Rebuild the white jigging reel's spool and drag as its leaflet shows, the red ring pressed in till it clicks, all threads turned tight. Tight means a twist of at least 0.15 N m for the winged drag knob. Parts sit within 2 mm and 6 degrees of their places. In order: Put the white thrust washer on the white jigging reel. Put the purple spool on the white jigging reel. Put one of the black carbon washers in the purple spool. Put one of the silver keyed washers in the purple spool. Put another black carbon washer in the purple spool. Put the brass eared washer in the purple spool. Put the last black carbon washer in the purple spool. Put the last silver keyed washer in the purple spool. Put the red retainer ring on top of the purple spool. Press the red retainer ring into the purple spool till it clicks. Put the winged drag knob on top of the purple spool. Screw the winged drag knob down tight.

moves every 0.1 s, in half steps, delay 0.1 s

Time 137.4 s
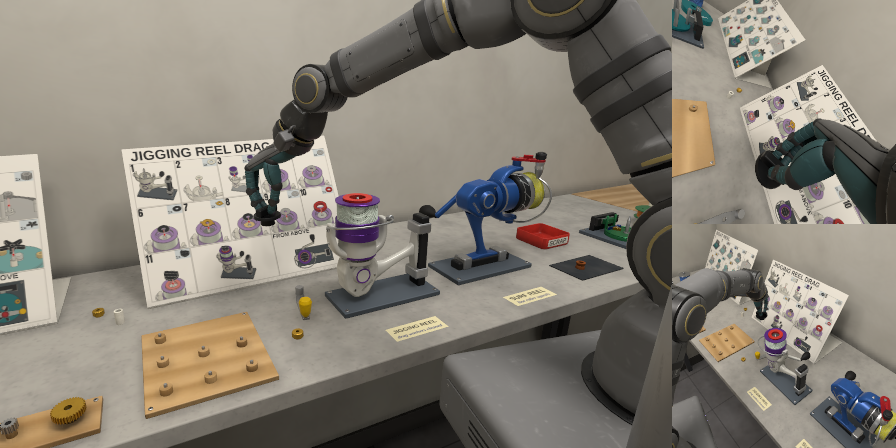C518 R474546419500600501414500551006t513529605i520548606m504548605e557480364

R615422510499456498500
R624440510497454499500
R626462510497454499500
R619478510498454501500
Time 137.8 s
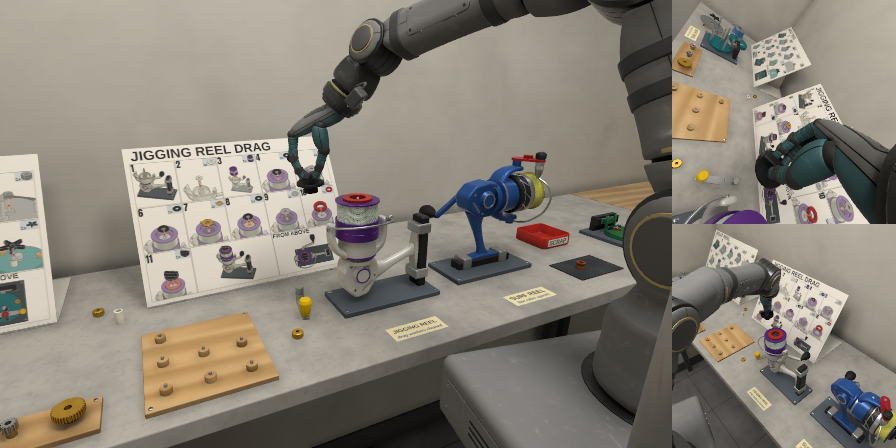C518 R493534420501600501404500528006t513529605i520548606m504548605e571474361

R597496508498456501500
R573512506498458501500
R545520506498464501500
R523520504498474501500
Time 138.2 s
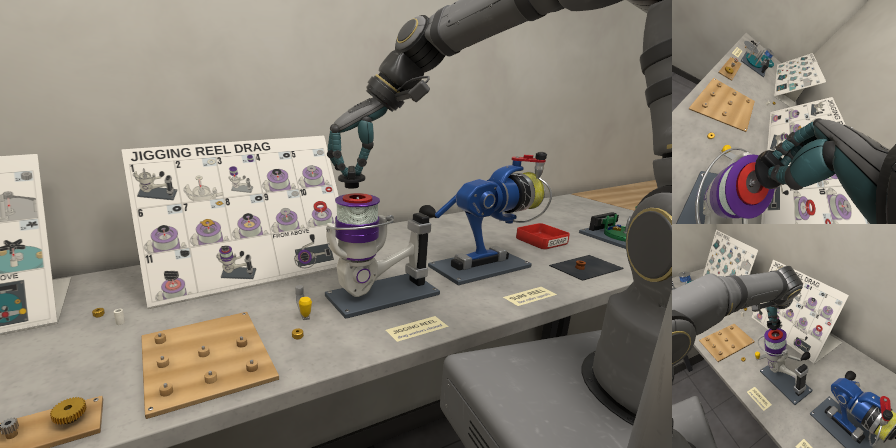C518 R508534421500600501400500503006t512529605i520548606m504548605e578472360

R508514503
R503506501
hold
hold
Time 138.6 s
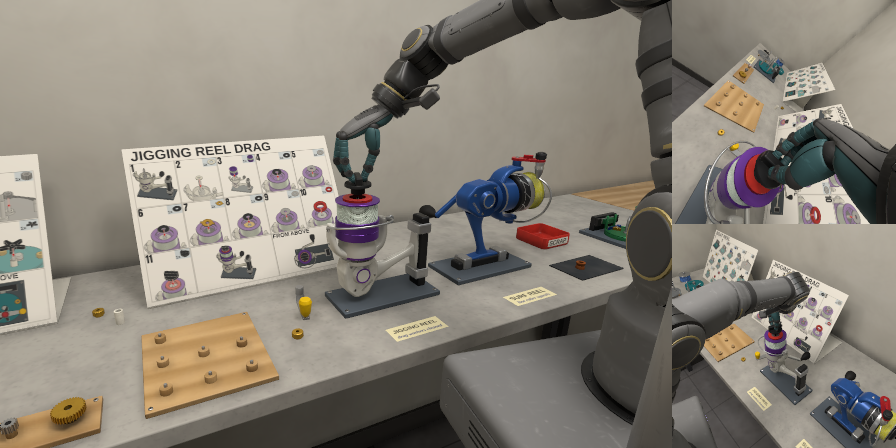C518 R510536422500600500400500495006t512529605i520548606m504548605e579473363

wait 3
R501504502498500501500
R501508504496500501500
R501512504497500503500
R503514503497500503500
R503514501
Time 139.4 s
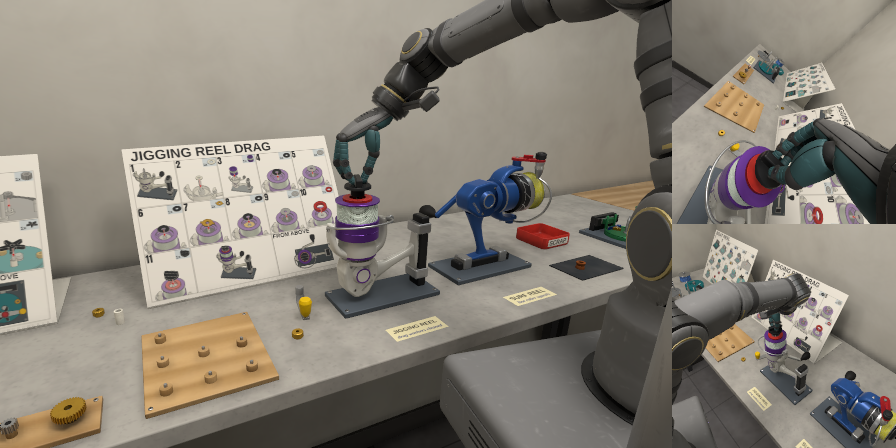C518 R510537422499600499400499495006t512529605i520548606m504548605e579474364

R503512501
R501510502
R501506502500502500500
R501504502500516500500
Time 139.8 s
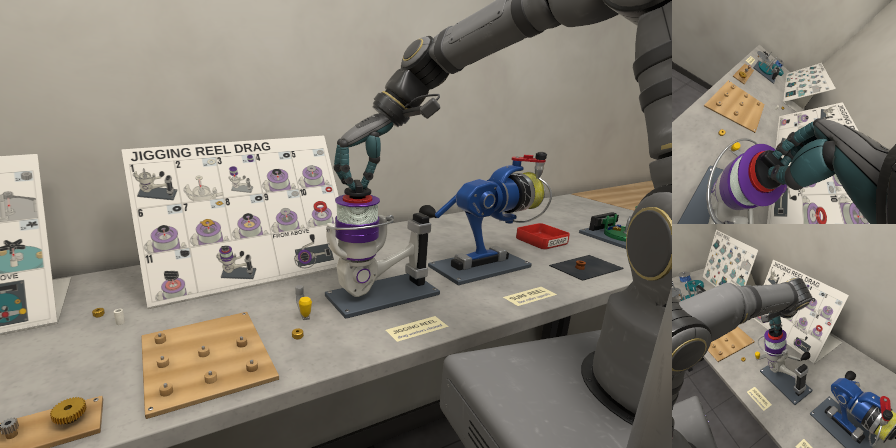C518 R510539422498600498400498495006t512529605i520548606m504548605e580474365

R503500501500532500500
R503500501500544500500
R501500502500550500500
R501500502500552500500
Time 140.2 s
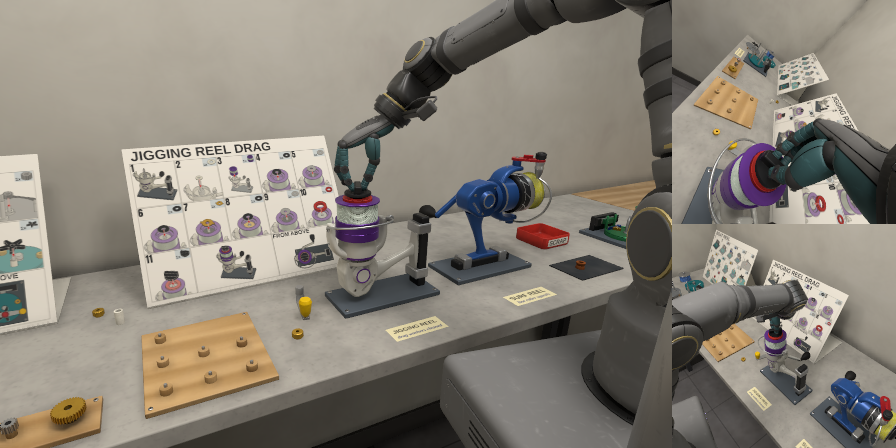C518 R510540422498600498400498509006t512529605i520548606m504548605e579473361

R501500502500552500500
R501500502500552500500
R501500504501548502500
R501500502501534502500
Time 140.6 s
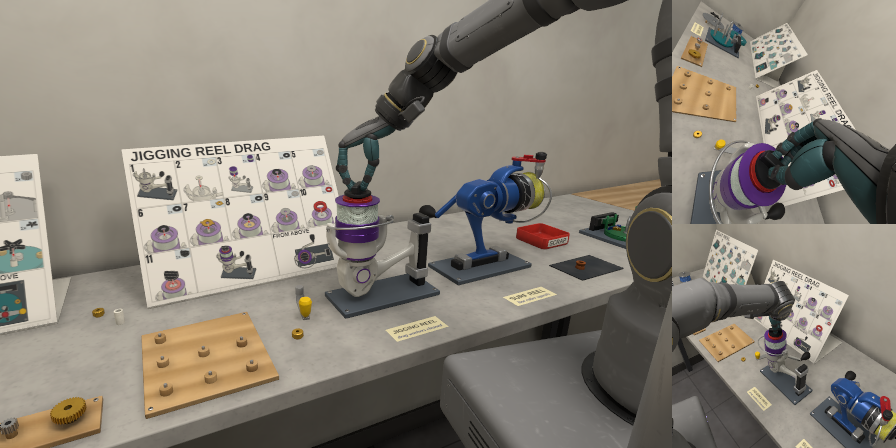C518 R510540422498600499406499534006t512529605i520548606m504548605e578470354

hold
hold
Rt502521491i498488495m501491496
hold
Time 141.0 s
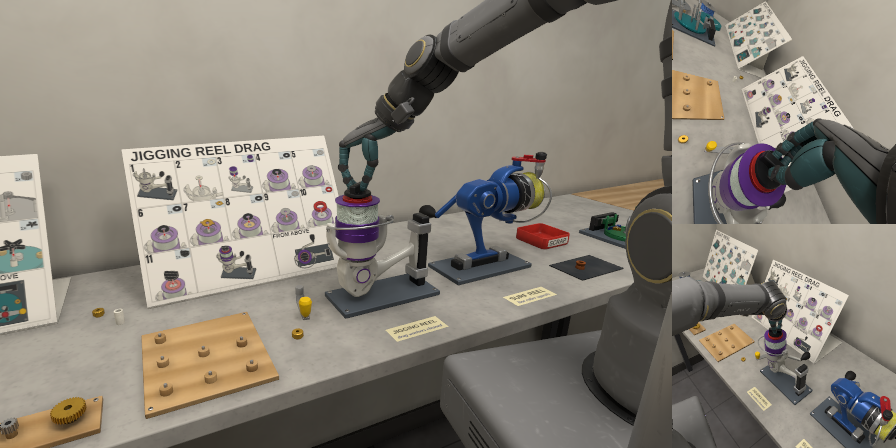C518 R510540422497600500414498551006t512529605i520548606m504548605e578469351

hold
R501500502t501511497i498494498m499495498
Rt500500501i499500500m499500500
Rt500499500i499501500m499501500
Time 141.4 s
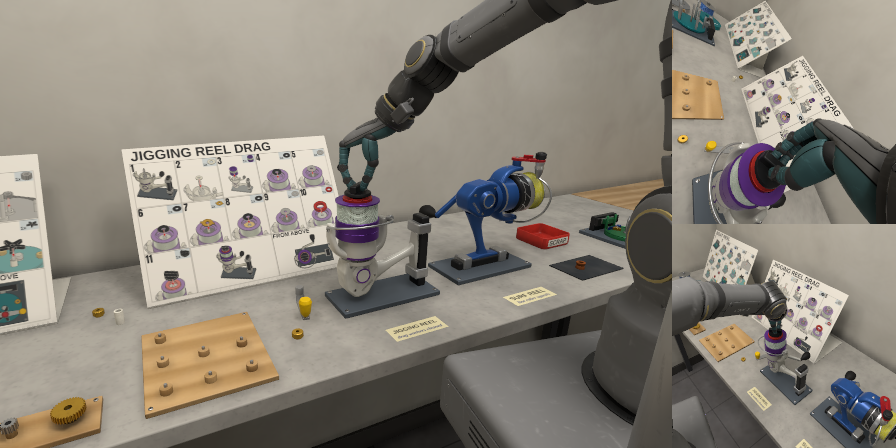C518 R510540422497600500414498551007t512528605i521548606m506549606e578469351

Rt500499500i500502500m499502500
Rt500498500i500502500m499502500
Rt500498500i500503500m500503500
Rt500493500i500508500m500506500
Rt501492499
hold
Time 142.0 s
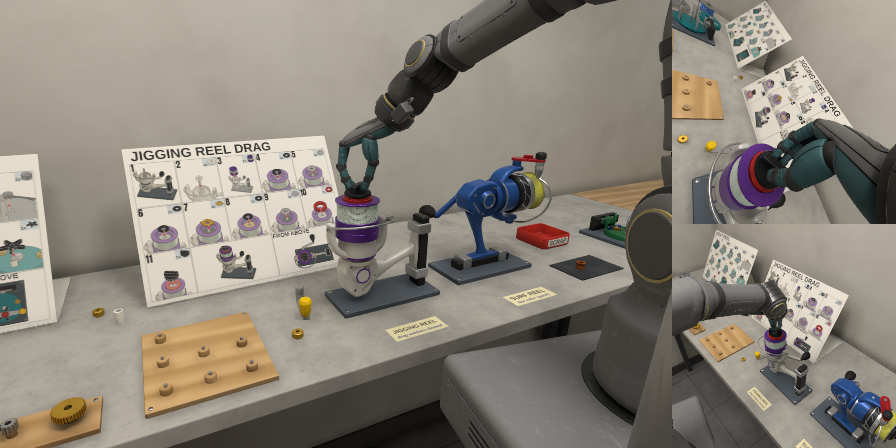C518 R510540422497600500414498551015t512525605i520552606m505553606e578469351

Rt501495499i500501499
Rt500498500
Rt500502501m501501500
R501496502m501501499
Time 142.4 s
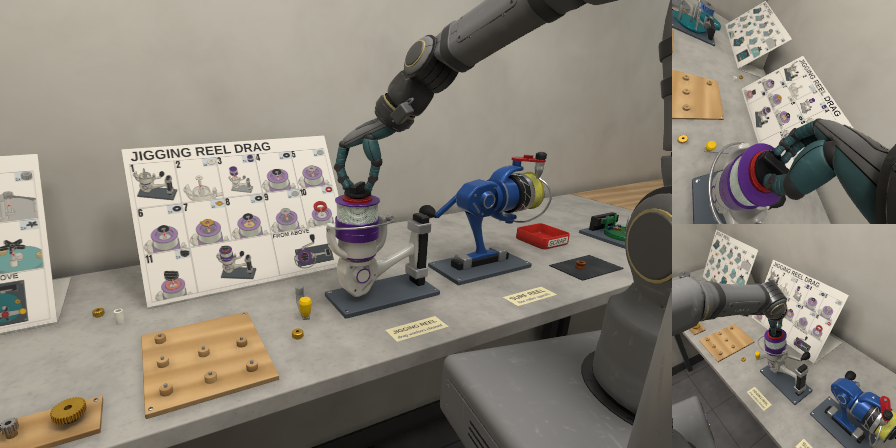C518 R510540422497600500414498551025t513519604i520556605m505556606e578469351

R503490501t500503500
R497480503
R490470506
R483470511
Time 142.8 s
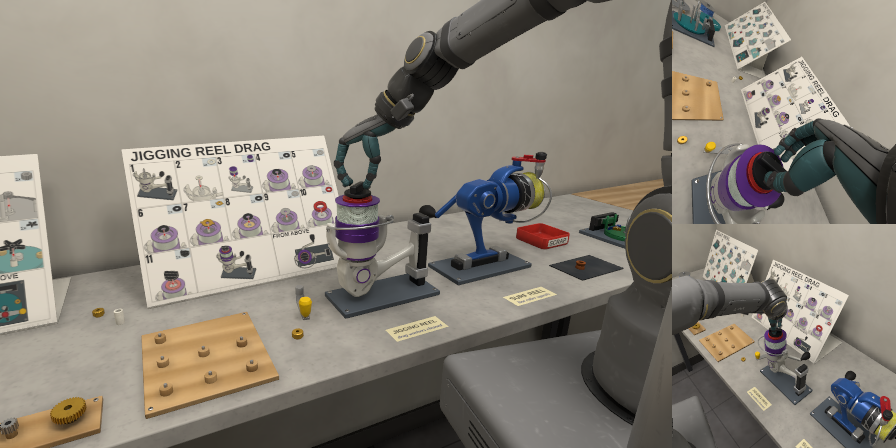C518 R509538422497600500414498551022t513522604i520556605m506557605e578469350

R479480512
R483492511
hold
hold
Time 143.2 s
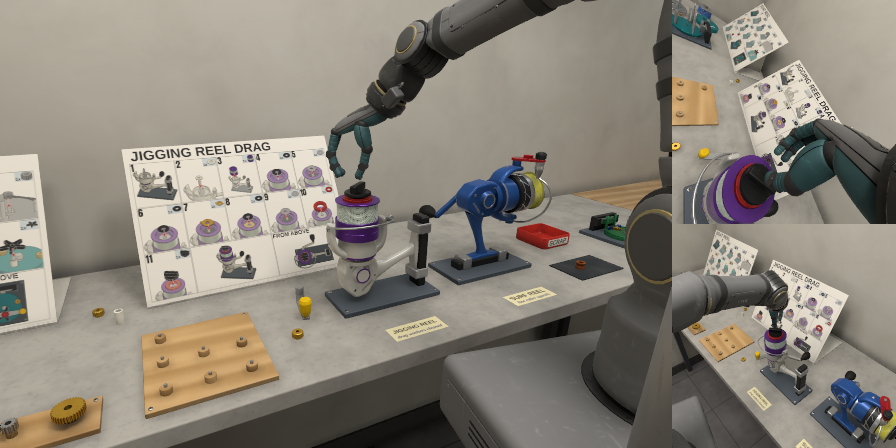C518 R506535424497600499414498551022t513522604i520556605m506557605e577470352

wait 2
Rt503502500i500504501m499500501
Rt523513498i501517501m500509503
Rt539529487i502542493m500536502
Rt538543474i502550483m499559489
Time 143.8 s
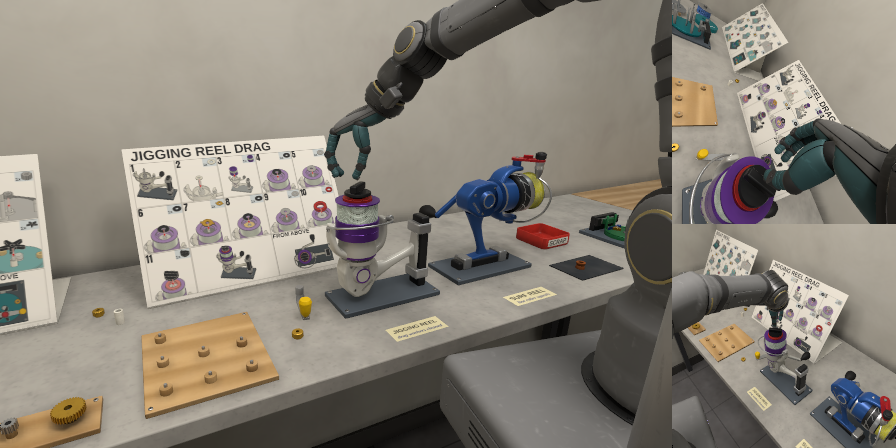C518 R506535424497600500414498551023t515523604i520559605m505558605e577470353

Rt517549464i501541480m498556480
Rt496540469i500524483m498532482
Rt489524481m499512491
Rt493508495i499501499m499501499
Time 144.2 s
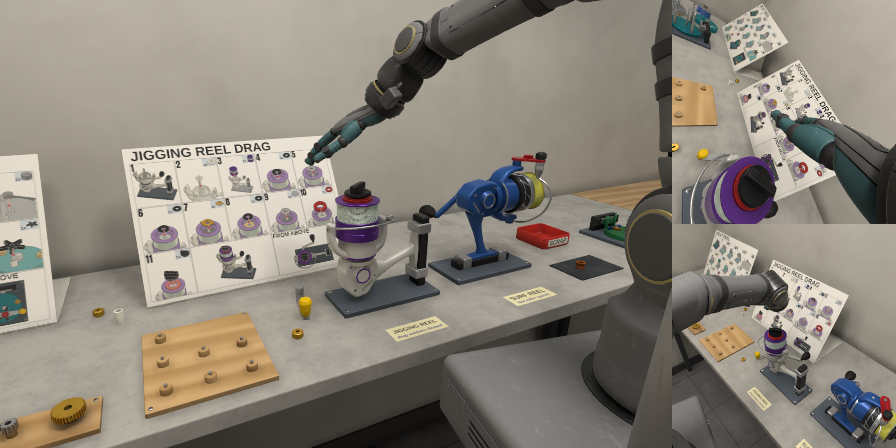C518 R506535424497600500414498551029t557577570i522615587m504622592e577470353

Rt497495504i494481515m499485509
Rt495482510i491454524m499440512
Rt485471509i494434518m501419484
Rt473465501i498441505m502435461
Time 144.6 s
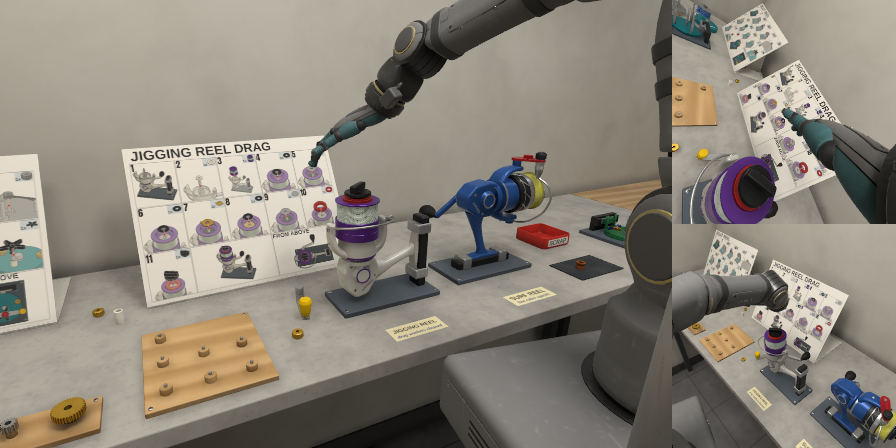C518 R506535424497600500414498551017t550581568i518608594m503614597e577470353

Rt473463496i501468499
Rt477463496i500487498m501494482
Rt480464493
Rt480463492i499493498m500500498
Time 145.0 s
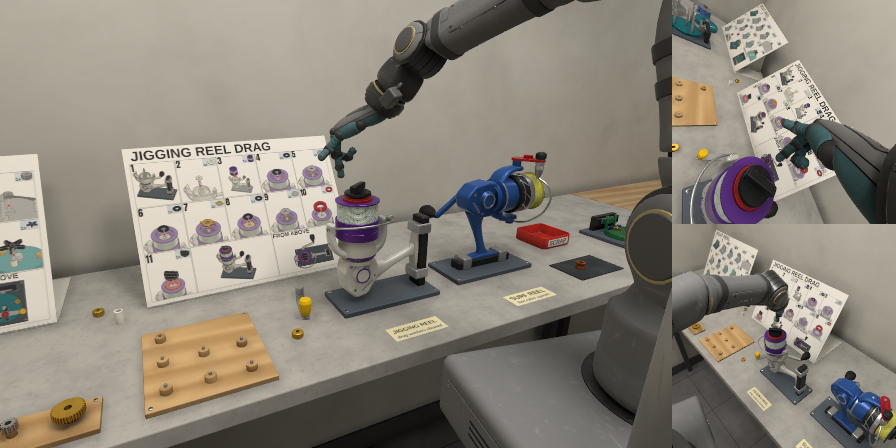C518 R506535424497600500414498551000t541574576i512554608m505537565e577470353

R501504502499500498500t480463491
R501514504500500496500t481463491m500500499
R505520507502500493500t483464492i498494498
R509524512t483464492
R518520514t483462490
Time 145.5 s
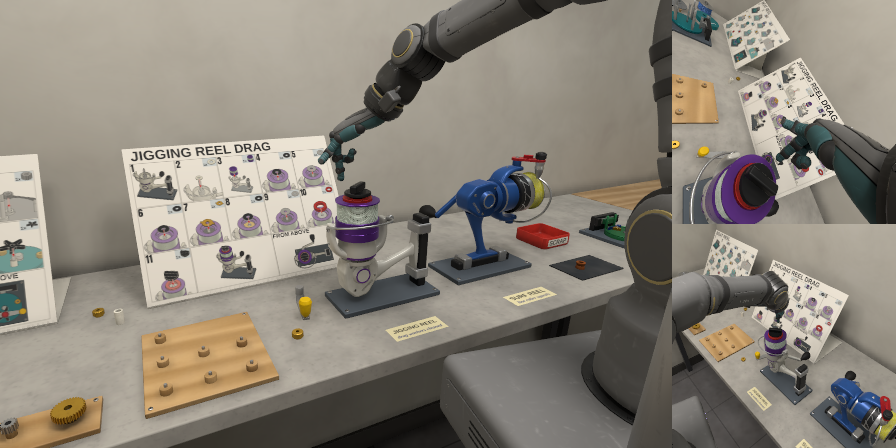C518 R506537425499600500414499551000t541574576i512554608m505537563e577470354

R529512515500502500500t484464491i497495498
R539506507t485463490
R544502487t485462490i495495498
R537500469t486463491i497495498
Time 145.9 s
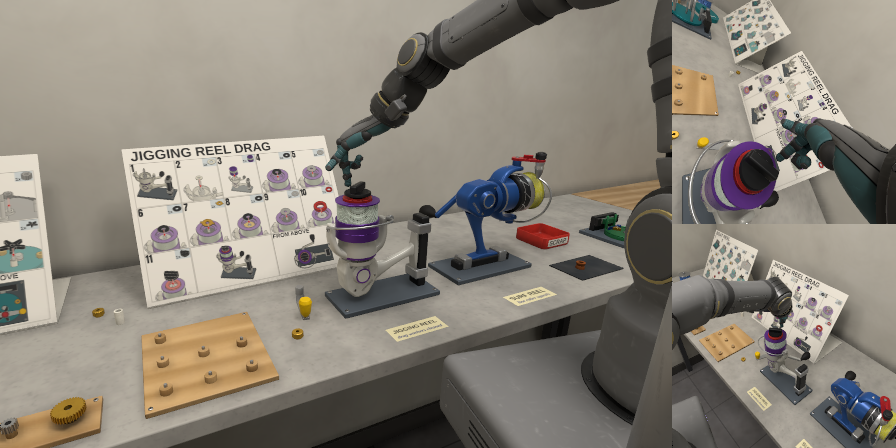C518 R509539427500600500414500552000t541574576i512554608m505537563e577470354

R516500451t486463491i495495498
R488500453t486463491i497492498
R463500465t485462490i498489498
R449502485497500499500i498485497
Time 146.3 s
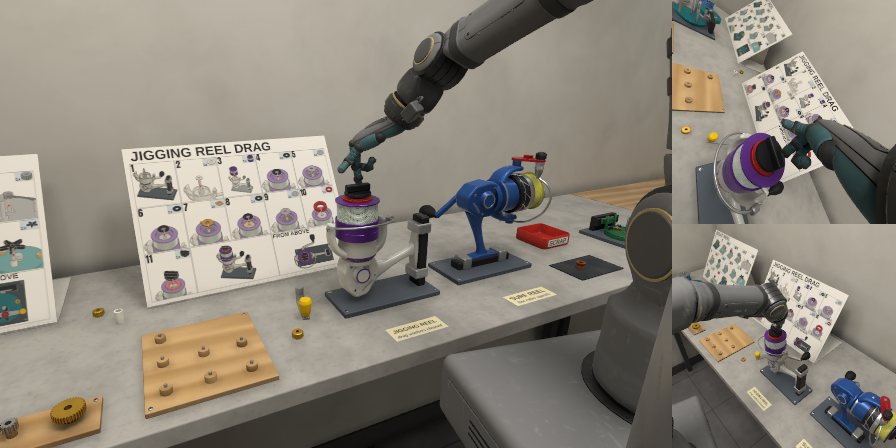C518 R514539422500600501415499552000t541574576i511558608m505537563e578468347

R452502508t494462486i499483497
R478500538t494472495i498486496
R509500552t494490499i498492497
R532500539t495495499i497497499
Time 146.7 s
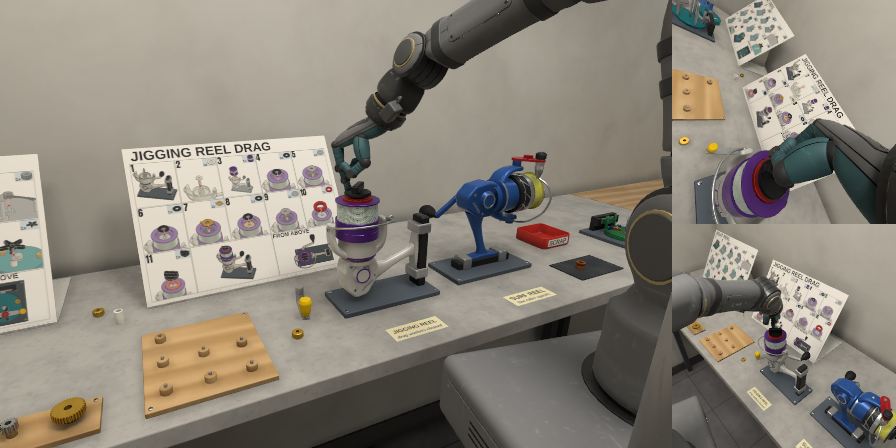C518 R507540421501600500415500553000t528543567i513545606m505537563e577470352

R549500511500502500500t496497500i497500500
R547500482t497499500i497502500
R532500460t498500499i498499499
R503500452t497500499i499496499
